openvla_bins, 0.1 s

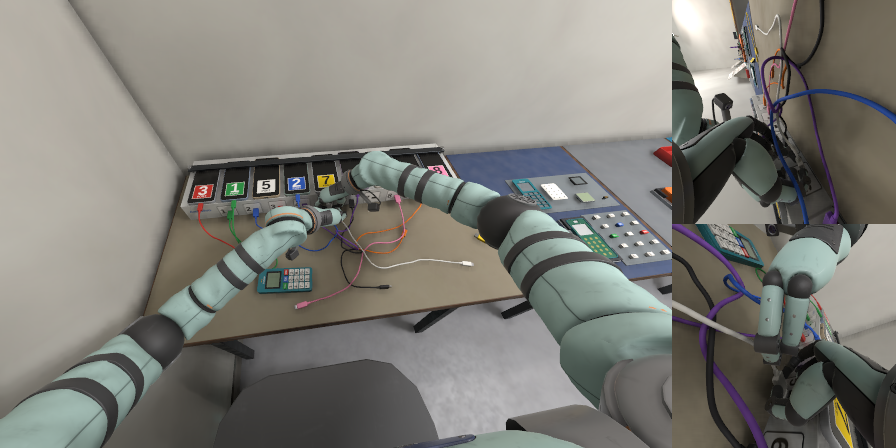R -23 -47 709, -12 38 92, -99 4 -15, 6, tips 16 25 91, 16 49 92, 6 38 53. L -24 -29 660, -12 -23 97, -99 10 -10, 18, tips 14 -18 91, 14 -61 92, 5 -37 62. Base. Head -9 46. Camera 1331, 2 -58 -82

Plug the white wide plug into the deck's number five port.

128 128 128 128 128 128 0 128 128 128 128 128 128 128 128 128 128 128 128 128 128 128 58 128 128 128 128 128 128 128 128 128 128 128 128 128 128
